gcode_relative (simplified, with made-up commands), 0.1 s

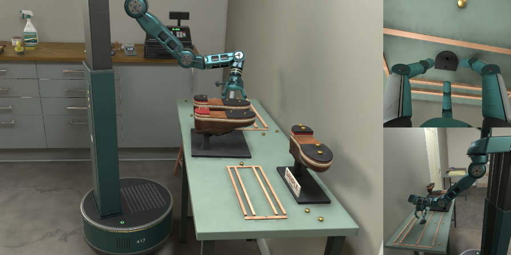R 505 -248 60, 0 0 -100, 64 77 0, 61, tips 0 -39 152, 34 19 153, -34 19 152. Base. Camera -408 -1746 657, 38 84 -39, 91 -40 3

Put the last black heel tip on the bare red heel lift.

G91 G1 X0.0 Y-0.6 Z-0.6 A0.0 B0.0 C0.0 S61.3
